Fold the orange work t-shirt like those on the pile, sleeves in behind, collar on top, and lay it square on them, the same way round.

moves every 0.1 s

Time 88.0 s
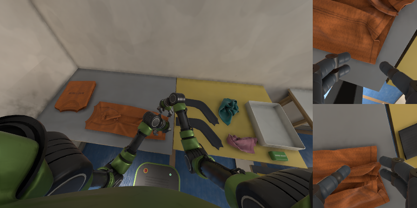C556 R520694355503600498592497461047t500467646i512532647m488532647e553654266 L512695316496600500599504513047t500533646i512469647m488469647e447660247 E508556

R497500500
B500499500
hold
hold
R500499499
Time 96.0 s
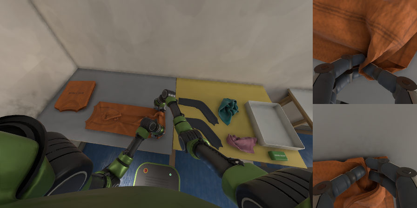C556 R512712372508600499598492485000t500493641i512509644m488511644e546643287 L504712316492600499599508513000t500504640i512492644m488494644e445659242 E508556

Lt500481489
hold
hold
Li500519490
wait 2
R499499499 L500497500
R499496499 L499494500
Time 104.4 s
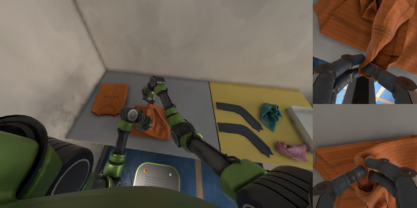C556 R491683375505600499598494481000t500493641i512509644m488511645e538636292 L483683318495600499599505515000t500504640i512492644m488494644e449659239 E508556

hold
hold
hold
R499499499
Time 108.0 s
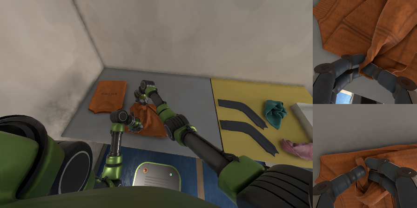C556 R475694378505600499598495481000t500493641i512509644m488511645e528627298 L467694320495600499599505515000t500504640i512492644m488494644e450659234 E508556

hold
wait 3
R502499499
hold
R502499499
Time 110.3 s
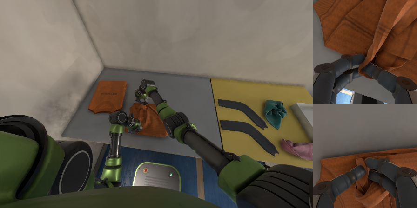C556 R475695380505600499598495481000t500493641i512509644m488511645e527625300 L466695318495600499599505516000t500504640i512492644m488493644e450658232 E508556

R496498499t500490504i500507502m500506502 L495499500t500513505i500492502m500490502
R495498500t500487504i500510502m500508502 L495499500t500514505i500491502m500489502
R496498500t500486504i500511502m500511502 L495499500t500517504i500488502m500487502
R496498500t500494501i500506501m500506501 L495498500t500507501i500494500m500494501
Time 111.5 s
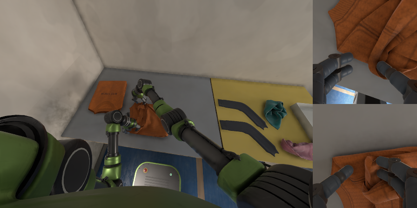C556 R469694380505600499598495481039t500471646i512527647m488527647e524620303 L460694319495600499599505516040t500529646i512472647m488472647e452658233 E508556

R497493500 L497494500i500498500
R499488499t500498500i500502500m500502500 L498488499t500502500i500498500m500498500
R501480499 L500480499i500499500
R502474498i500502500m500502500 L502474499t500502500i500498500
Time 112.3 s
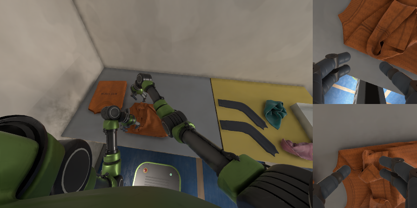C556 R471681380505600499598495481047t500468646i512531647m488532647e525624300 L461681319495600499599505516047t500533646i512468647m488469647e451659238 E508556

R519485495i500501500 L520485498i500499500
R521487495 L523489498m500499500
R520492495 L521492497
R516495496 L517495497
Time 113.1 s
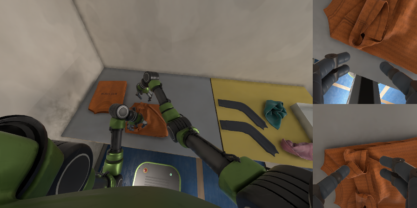C556 R481676378505600499598495481049t500466646i512532647m488532647e532631297 L472676319495600499599505516049t500533646i512468647m488467647e449659240 E508556

R530503493 L531503496501498499500
R534503492 L535503496501498499500
R536503492500500501500 L536503495
R536503493 L536503496500498498500
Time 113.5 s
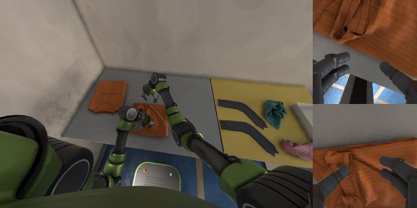C556 R494677376504600499598496481049t500466646i512532647m488532647e538637293 L485678317496600499598504518049t500533646i512468647m488467647e447659241 E508556

R536503493500499501500 L535503496
R535503493 L536503496500498498500
R535503492500500501500 L536503496
R535504492500500501500 L536503496501498498500
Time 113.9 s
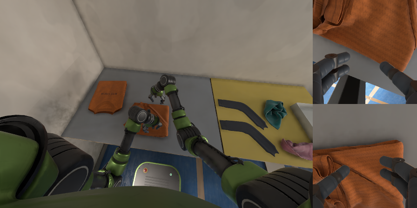C556 R505679374503600499598497482049t500466646i512532647m488532647e545641289 L496679316497600499598503520049t500533646i512468647m488467647e447660244 E508556

R535503492501500501500 L535503496
R535503493501500501500 L535503496501498498500
R533503493500500501500 L533503496
R530503494 L530503496500498499500
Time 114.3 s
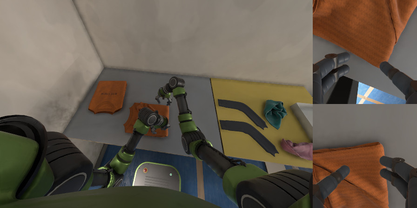C556 R519680371501600500598499482049t500466646i512532647m488532647e551645285 L511680315499600500597501522049t500533646i512468647m488467647e448660247 E508556

R522502495 L523502497
R515501496500500500500 L515501498500499499500
L507500498
hold
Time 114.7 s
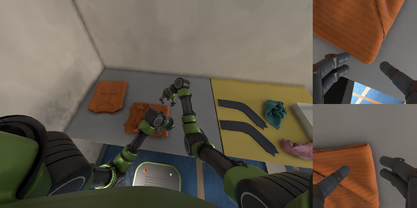C556 R525681370500600500598500482049t500466646i512532647m488532647e553646283 L517681315500600500597501524049t500533646i512468647m488467647e450660250 E508556

hold
hold
hold
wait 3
R498507499501497502500t500499500i500502500m500502500 L502507500500502502500t500502500i500498500m500499500
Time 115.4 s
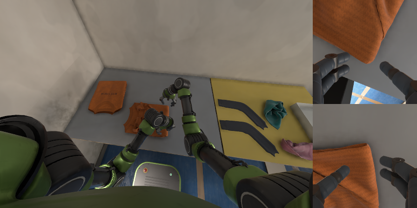C556 R525681370500600500598500482049t500466646i512532647m488532647e553646283 L517681315500600500597500524049t500533646i512468647m488467647e450660250 E508556

R498515499501495504500t500498500i500503500m500503500 L503515500500505505500t500503500i500497500m500498500
R498520498500494505500 L505520501499507507500
R498519498500494505500t500498500i500502500m500502500 L505520500499507507500t500502500i500498500m500497500
R498518498501495504500 L505518500499506506500m500498500
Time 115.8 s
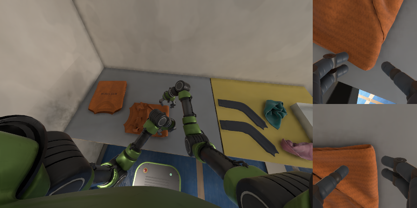C556 R524687369495600500599505489053t500464646i512535647m488535647e554647282 L518687315493600499598507517054t500536646i512465647m488466646e452660252 E508556

R498516498501495504500t500498500i500502500m500502500 L504516500499505505500t500502500i500498500m500498500
R498515498501495504500 L503515500499505505500t500501500
R498513499500496504500 L503514500500505505500t500501500
R498513499500496503500t500499500 L503513500500505504500t500501500m500499500
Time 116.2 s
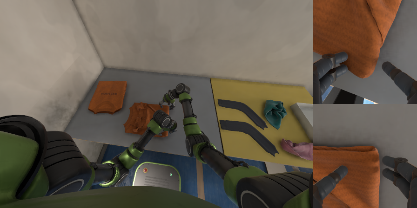C556 R524694369489599500599511495056t500463646i512536647m488536647e555647282 L520694315485599499598515509057t500537646i512464647m488464646e454660254 E508556

R499511499500497502500 L503511500500504503500
R499510499501498501500 L501510499
R500509499 L500509499500501501500
R500508498 L500508499
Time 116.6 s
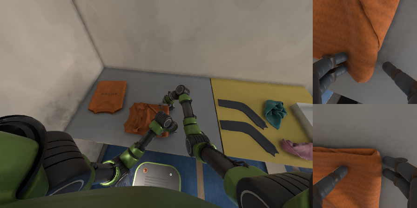C556 R523698369488599501599512498057t500462646i512536647m488536647e555647282 L520698315483598499598517506057t500538646i512464647m488463646e454660254 E508556

R500506499 L500506499
R500505499 L500505499
R500503499 L500504499
R500502499 L500503499
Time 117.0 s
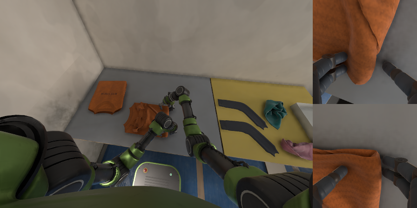C556 R523700369488599501599512498057t500462646i512536647m488536647e555647282 L520699315483598499598517506057t500538645i512464647m488463646e454660254 E508556

hold
R500501499
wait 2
Rm500501500
Lt500502500
Rt500499499
hold
Rt500500499 Lt500501500
R499500500t500505500i500496500m500496500 L499501499t500496500i500503500m500503500
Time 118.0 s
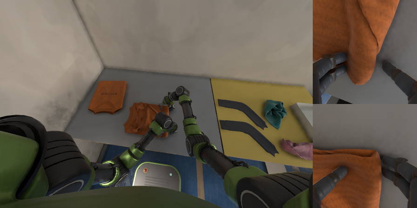C556 R523700369488599501599512498057t500462645i512536647m488536647e555647282 L521700316483599499598517506057t500537645i512464647m488463646e454660254 E508556

R498500500500500501500t500512499i500491499m500491499 L498501499t500490499i500508499m500508499
Rt500521496i500484497m500484497 L497501499t500480495i500515497m500515497
R498499499t500529491i500477494m500477494 L497501499500500501500t500476493i500520496m500519496
R499499499500500501500t500520494i500483496m500483496 L497500499500500501500t500505502i500498501m500498501
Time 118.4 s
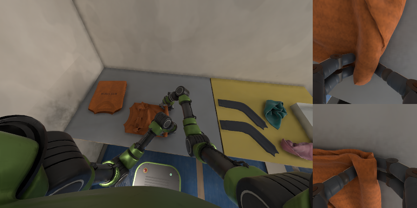C556 R523700369487599501599513498014t500486640i512518643m488518643e555647282 L520700315482598499598518506021t500517640i512479644m488479644e454660254 E508556

R499499499t500509498i500491499m500491499 L498500499500500502500t500512505i500492503m500493503
R499500499500500502500t500499502i500499501m500499501 L498499499t500513504i500489503
R499500500500500502500t500492504i500505502m500505502 L498499500500500502500t500503501i500495502m500499501
R499500500500500502500t500485505i500511503m500511503 L498500500500500502500i500500501
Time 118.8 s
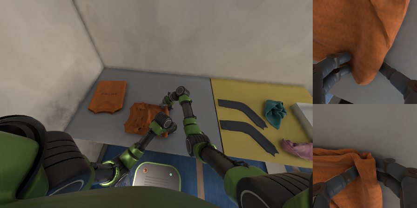C556 R522700369485599500599515498019t500483642i512519645m488519645e555647282 L519700316480598499598520506042t500529645i512469648m488471647e454660254 E508556

R498499500500500502500t500488504i500508502m500508502 L498501500500500503500t500499501i500504500m500503500
R498499499500500503500t500489503i500506501m500506501 L498501499500500503500t500494499i500506498m500505499
R498499499500500503500t500495501i500500501m500500501 L497501499499500504500t500486496i500512496m500511497
R499500499500500504500t500498501i500499500 L497501499499500504500t500477492i500518495m500518495
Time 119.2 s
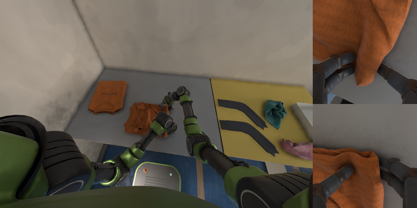C556 R522700369482598500598518498037t500472646i512526647m488526647e556647282 L518700315477597499597523506030t500523644i512475646m488476646e455660255 E508556

R499499499500500504500t500509498i500494499m500494499 L498499499500500504500t500474488i500522492m500522492
R499499499500500504500t500520493i500486495m500486495 L498499499500500504500t500482493i500517495m500516495
R499499500501500504500t500530487i500478492m500478492 L498499499500500504500t500492498i500510498m500509498
R499499500501500505500t500526487i500479492m500479492 L499500499500500505500t500496500i500506499m500505499
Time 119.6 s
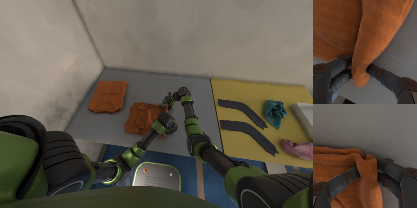C556 R521700369476597501597524498007t500489640i512513643m488513643e556647282 L517700316471596498596529506003t500508640i512487644m488488643e456660256 E508556

R499500500500500505500t500516493i500486495m500486495 L499500499500500505500t500504503i500500501m500499501
R499500500500500505500t500513495i500489497m500489497 L499500499500500505500t500511505i500495502m500494503
R499500500500500505500t500515494i500488497m500488497 L498500499500500506500t500509504
R499500499500500506500t500519491i500485495m500485495 L498500499500500506500t500507503i500497502
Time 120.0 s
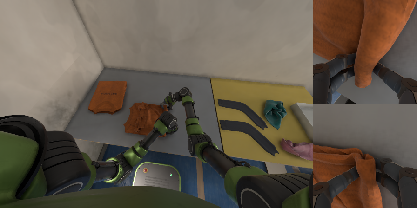C556 R521700370470595501595530498007t500488642i512512644m488512644e557647282 L517700315465594498593535506017t500517644i512483646m488483646e458659258 E508556

R499501499500500506500t500521489i500483493m500483493 L498501499499500506500t500499500i500501500m500501500
R498501499501500506500t500523488i500482492m500482492 L498501499499500506500t500488495i500510497m500510496
R499501500501500506500 L498502499500500506500t500477489i500518493m500519493
Rt500522488i500483493m500483493 L498500500500500504500t500476487i500519491m500520491
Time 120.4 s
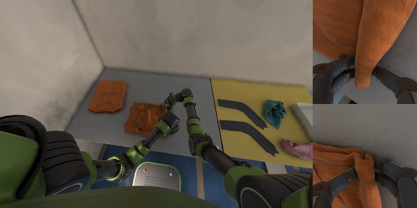C556 R520700370463593501593537498006t500488642i512511644m488512644e558647282 L516700315458591498590542506003t500510642i512489644m488490644e460659259 E508556

R499500499500500502500i500484493 Lt500483491i500515494m500514494
Rt500521490i500484494m500484494 Lt500487494i500511496m500510496
R499500499t500522488i500483493m500483493 Lt500486494i500512496m500511496
Rt500524487i500482492m500482492 L500500499t500480490i500517493m500516494
Lt500478488i500518491m500517492
Lt500477487i500519491m500519492
Li500520491m500519491
hold
hold
Lt500476486
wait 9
L499500499
hold
L498501500
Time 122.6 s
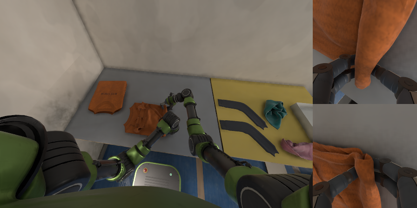C556 R520700370462592501592538498006t500488642i512511644m488512644e559647283 L516700315457590497590543506003t500510642i512489645m488490644e460659260 E508556

hold
hold
L500500499
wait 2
R499497499 L499497499
R499491499e500491502 L499491499e500492501
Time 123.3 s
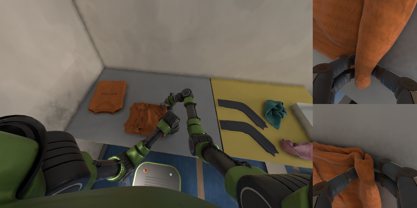C556 R520699370462592501592538498006t500488642i512511644m488511644e559647282 L515700315457590497590543506003t500510642i512489645m488490644e460659260 E508556

R499483499e500482502 L499483499e500483501
R499475500e500475502 L500476499e501476501
R500470499e500474502 L500470499e502475502
R500469499e500474501 L500470499i500520490e502475502
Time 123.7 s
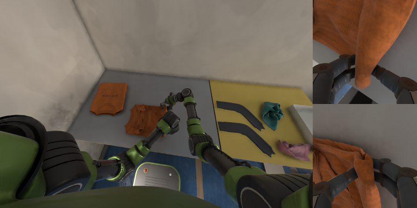C556 R520698370462593501592538498006t500488642i512511644m488511644e559648282 L516699315457590497590543506003t500509642i512489645m488490644e461660260 E508556

R500472499e500474502 L500472499e501475501
R500475499e500474502 L500475499e501475501
R500475499e500474502 L500475499e501475501
R500474499e500474502 L500474499e501475501
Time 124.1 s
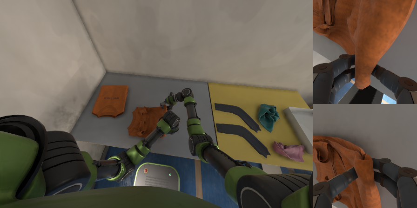C556 R520698370462593501592538498006t500488642i512511644m488511644e559647282 L516699315457590497590543506003t500509642i512489645m488490644e461659260 E508556

R500474499e500474502 L499475499e501475501
R500474499e500474502 L499475499e501475501
R499475499e500474502 L499475499e501475501
R499475499e500474502 L500475499e501475501
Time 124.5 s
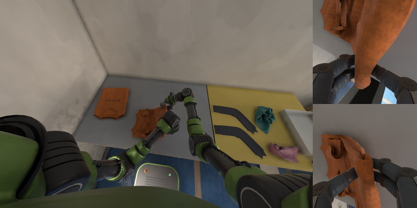C556 R520698370462593501592538498006t500488642i512511644m488511644e559648282 L515699315457590497590543506003t500509642i512489645m488490644e461660260 E508556

R499475499e500474502 L500476499e501475501
R500478499e500474502 L500479499e501475501
R500484499e500477502 L500484499e500478500
R500491499
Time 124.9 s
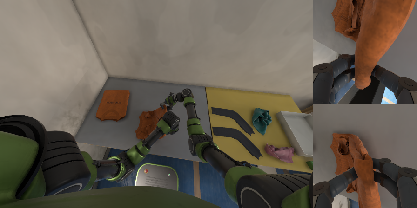C556 R520700370462593501592538498006t500488642i512511644m488511644e559648282 L516700315457590497590543506003t500509642i512489645m488490644e460660259 E508556

hold
hold
hold
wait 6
R499499499 L499498500
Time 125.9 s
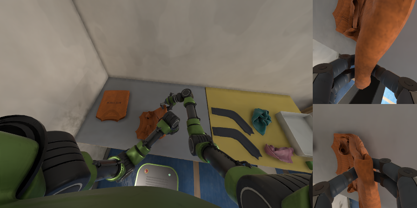C556 R520700370462593501592538498006t500488642i512511644m488511644e559647282 L516700315457590497590543506003t500509642i512489645m488490644e460659259 E508556

L498497500
R497497500 L496495500
R495495501500501501500 L494493501500501500500
R494492503500502501500 L490492502500502501500
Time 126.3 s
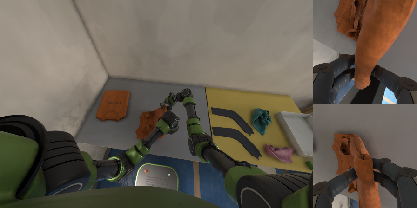C556 R519699370462592501592538498006t500488642i512511644m488511644e558647282 L514699316457590497590543505003t500509642i512489645m488490644e460659259 E508556

R493490503500503501500 L487491503500503501500
R493488503500504501500m500482492 L485489504500505500500
R493487503500506501500 L482487505500506500500
R493486504500507500500 L480486506500507500500
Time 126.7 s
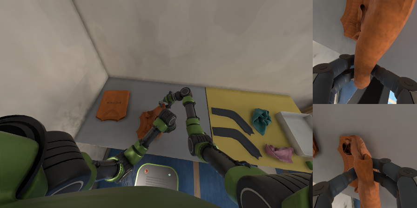C556 R517696371461592503592539493006t500488642i512511644m488511644e558647282 L509695318457590500590543500003t500509642i512489645m488490644e458659258 E508556

R494485504501508500500 L479485506501507501500
R494484504501508500500 L478485507501508500500
R494485503500508501500 L478485507501508499500
R495485502500509501500 L478485506502508498500
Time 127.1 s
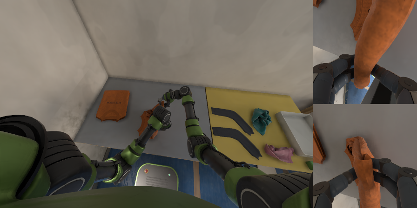C556 R515690373461592507591539484006t500488642i512511644m488511644e557648280 L501690321458590505590543492003t500509642i512489645m488490644e456659257 E508556

R495485502500509500500 L478485506503508497500
R496484502501509500500 L479484507505507496500
R496484502501509500500 L479484507506507496500
R496484500500510501500 L479484507507507496500
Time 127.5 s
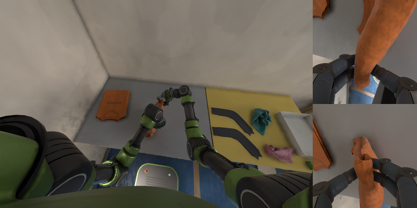C556 R513685375462592512588539474006t500488642i512511644m488511644e556649278 L494685324463592513591539486003t500509642i512489645m488490644e453660254 E508556

R497484500500510501500 L479485507507507498500
R497484499500510500500 L479485507508508500500
R498484500500511500500 L480485507510508502500
R498484499500511500500 L481485507510508505500
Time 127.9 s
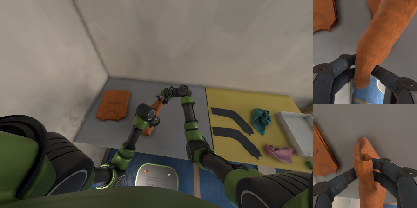C556 R512680375464592515584540464006t500488642i512511644m488511644e555651275 L487680327466591524590538481003t500509642i512489645m488491644e450660249 E508556

R498485498500510500500 L483485507510508507500
R499486498501509500500 L485487506510508509500
R499487498501508501500 L487488505510508510500
R500487497500508501500 L488489505509507511500
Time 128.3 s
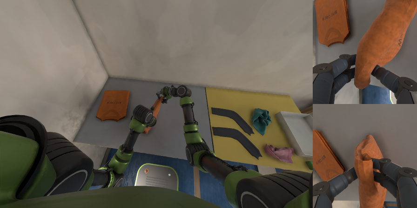C556 R512675375466592520579540454006t500488642i512511644m488511644e555652272 L481675330462584539585549478003t500509642i512489645m488491644e448660246 E508556

R500488497500508500500 L489489505508507511500
R500488497500508500500 L489489505507507511500
R500489496500508500500 L490489505507507512500
R500489496500508500500 L490490505507508512500
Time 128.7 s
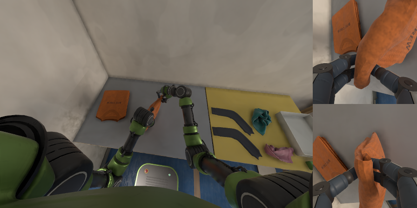C556 R512670374468592524573540445006t500488642i512511644m488511644e554653270 L476670333454572552573564476002t500509642i512489645m488490644e447660245 E508556

R501488496500508500500 L490490505507508512500
R501488495500509500500 L490489506506508512500
R502487494500509500500 L490488506506508512500
R502487494500509500500i500482492 L490488506505509511500
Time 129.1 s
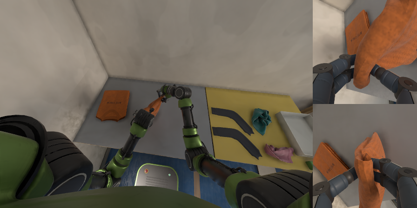C556 R512667373470592526568540438006t500488642i512511644m488511644e554654268 L473667336451562561562574475002t500509642i512489645m488490644e445660243 E508556

R503486493500510500500 L491487506505509511500
R503485492500511500500 L491486507504510511500
R504484490500512500500 L491485508504510510500
R505483489501512500500 L491484509503511510500
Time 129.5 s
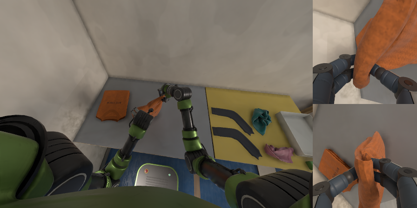C556 R513661371474592530558540429005t500489642i512511644m488511644e553655265 L469661339451550571546584472002t500509642i512489645m488490644e444659242 E508556

R506483488502512500500 L492483509503512509500
R507482487504511500500 L493483510502513508500
R507482485506509501500 L493482510502513507500
R506482484509507502500 L494482511502514506500
